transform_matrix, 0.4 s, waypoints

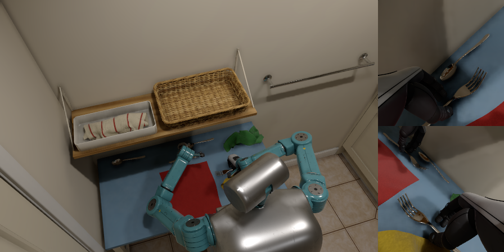R 463 -78 21, 0 0 -100, 100 -2 0, 23, tips 15 28 125, 21 66 126, 4 66 125. L 617 146 20, 1 0 -100, -100 1 -1, 22, tips 15 -28 125, 21 -65 125, 4 -65 125. Base. Camera -212 324 1386, 59 -15 -79, -29 -96 -3
right matrix: 0.024 1.000 -0.002 0.463 1.000 -0.024 0.000 -0.078 -0.001 -0.002 -1.000 0.021; gripper: 0.023; thumb: 0.015 0.028 0.125; index: 0.021 0.066 0.126; middle: 0.004 0.066 0.125
left matrix: -0.008 -1.000 0.008 0.617 -1.000 0.008 -0.003 0.146 0.003 -0.008 -1.000 0.020; gripper: 0.022; thumb: 0.015 -0.028 0.125; index: 0.021 -0.065 0.125; middle: 0.004 -0.065 0.125
base: 0.000 0.000 0.000

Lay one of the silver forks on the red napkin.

right matrix: 0.024 1.000 -0.002 0.463 1.000 -0.024 0.000 -0.077 0.000 -0.002 -1.000 0.016; index: 0.021 0.065 0.126
left matrix: 0.000 -1.000 0.009 0.617 -1.000 -0.001 -0.003 0.145 0.003 -0.009 -1.000 0.017; index: 0.021 -0.066 0.125; middle: 0.004 -0.065 0.126
